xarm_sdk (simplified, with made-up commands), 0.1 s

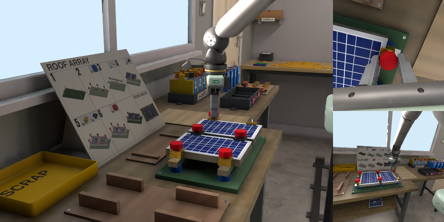R 250 -432 904, 0 0 -100, -94 -33 0, 31. Base. Camera 1302 -129 1197, -88 -39 -26, -40 92 -1
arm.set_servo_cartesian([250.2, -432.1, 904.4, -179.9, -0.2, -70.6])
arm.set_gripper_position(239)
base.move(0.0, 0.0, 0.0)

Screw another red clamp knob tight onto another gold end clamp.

arm.set_servo_cartesian([249.5, -431.3, 903.4, -179.9, -0.2, -70.7])
arm.set_gripper_position(356)
base.move(0.2, -0.1, 0.0)
